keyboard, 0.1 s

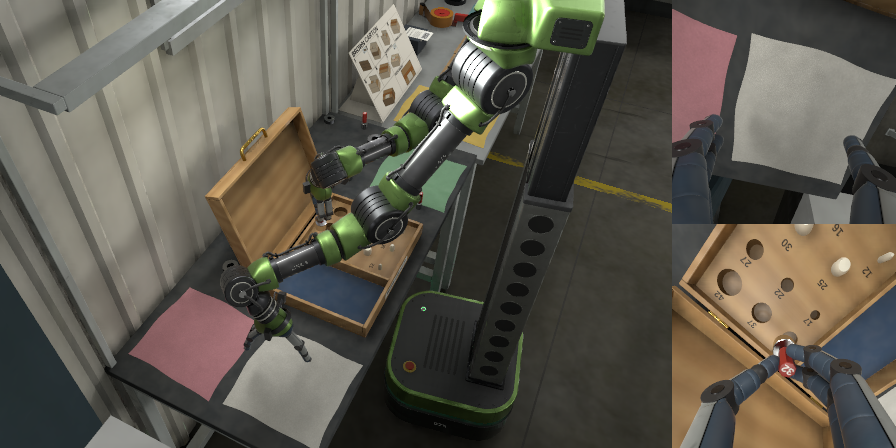R -47 1218 1197, 0 100 1, 40 0 -92, 4, tips 0 -12 145, 12 11 147, -12 8 146. L -143 1252 773, 0 100 0, 96 0 -29, 126, tips 0 75 145, 12 -74 147, -12 -74 147. Base. Camera 1357, 0 73 69, 100 0 0

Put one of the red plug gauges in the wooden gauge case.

R> a1 f8 s2 x4
